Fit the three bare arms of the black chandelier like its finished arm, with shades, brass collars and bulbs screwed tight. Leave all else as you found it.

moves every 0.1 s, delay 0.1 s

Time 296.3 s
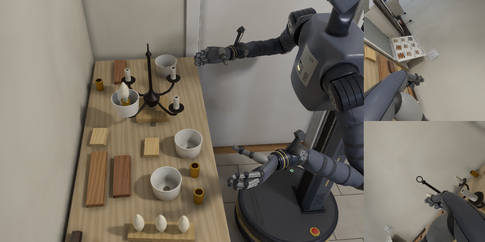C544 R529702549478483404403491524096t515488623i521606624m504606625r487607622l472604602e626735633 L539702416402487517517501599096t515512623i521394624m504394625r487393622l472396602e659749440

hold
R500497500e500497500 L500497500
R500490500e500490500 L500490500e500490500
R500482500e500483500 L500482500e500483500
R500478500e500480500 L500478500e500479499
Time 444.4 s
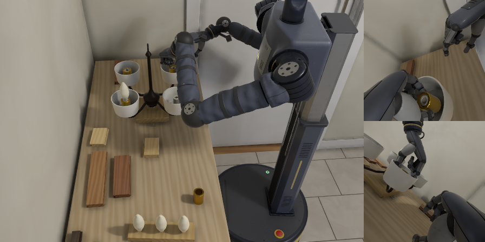C544 R507733604452585477423447464032t515514624i515579626m506544574r490540566l479539560e620731612 L490724565500600500555500416019t514477623i515430625m506455569r490458561l478459556e511702469

Lt498480496i503521495
Lt498480495
Lt497479495i504521494
Lt498478495i505521494
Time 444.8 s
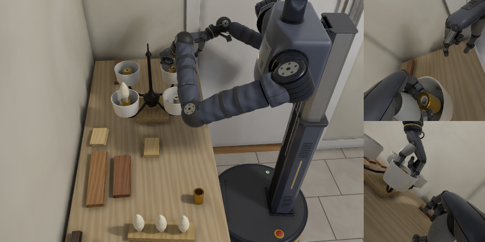C544 R507733604452585477423447464032t515514624i515579626m506544574r490540566l479539560e620731612 L490724565500600501555501416018t510476624i516431625m506455569r490458561l478459556e511702469

Lt499477495i505522493
Lt500476495i503522493
Lt502476496i501522493
Lt504476496
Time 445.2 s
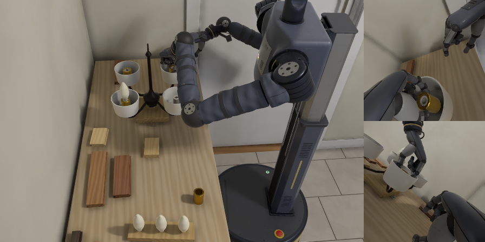C544 R507733604452585477423447464032t515514624i515579626m506544574r490540566l479539560e620731612 L491724565500600501555501416011t501471623i526435625m506455569r490458561l478459556e511702469

Lt507477497i497521494
Lt498498500i504502500
Lt497501500i505499500
Lt497503500
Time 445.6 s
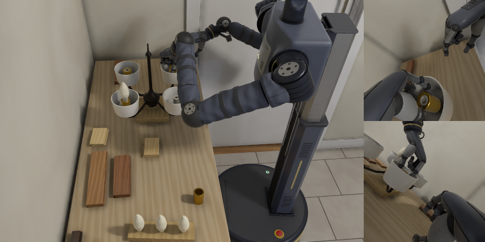C544 R507733604452585477423447464032t515514624i515579626m506544574r490540566l479539560e620731612 L490724565500600500555501416007t496469623i533438625m506455569r490458561l478459556e511702469

Lt501505501i499495500
Lt508508500i492492500
Lt515509500i485491500
Lt516507500i484493500
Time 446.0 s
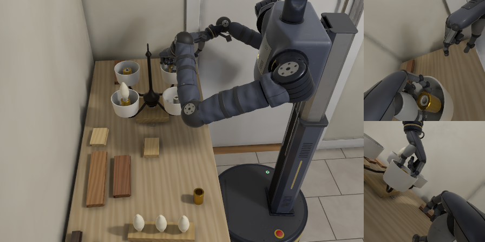C544 R507733604452585477423447464032t515514624i515579626m506544574r490540566l479539560e620731612 L490724565500600500555500416018t503476624i526430625m506455569r490458561l478459556e511702469

Lt511500499i489501499
Lt506489498i496511498
Lt503481496i501519496
Lt498480495i503521495
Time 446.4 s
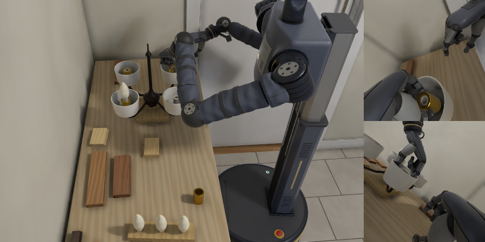C544 R507733604452585477423447464032t515514624i515579626m506544574r490540566l479539560e620731612 L490724565500600500555500416018t513476624i515431625m506455569r490458561l478459556e511702469

hold
Lt498480495i504520494
Lt499479495i505521494
Lt499478495
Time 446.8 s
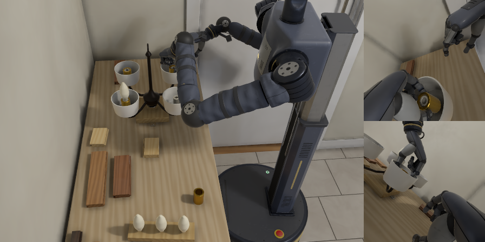C544 R507733604452585477423447464032t515514624i515579626m506544574r490540566l479539560e620731612 L490724565500600501555501416017t509475623i518432625m506455569r490458561l478459556e511702469

Lt500477495i503521493
Lt501476496i501522493
Lt503476496i500522493
Lt505476497i498522494
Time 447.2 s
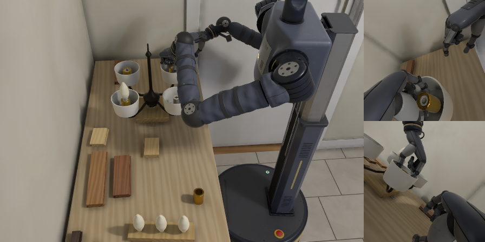C544 R507733604452585477423447464032t515514624i515579626m506544574r490540566l479539560e620731612 L490724565500600500555501416010t500471623i527436625m506455569r490458561l478459556e511702469

Lt497496500i504504500
Lt497500501i504501500
Lt497502500i504498499
Lt499503500i501497500
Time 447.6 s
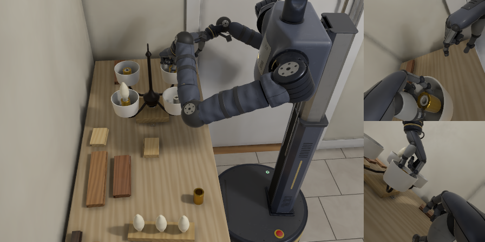C544 R507733604452585477423447464032t515514624i515579626m506544574r490540566l479539560e620731612 L490724565500600500555501416008t495470624i533438625m506455569r490458561l478459556e511702469

Lt505507500i495493500
Lt513509500i487491500
Lt517508500i483492500
Lt514503499i487497499
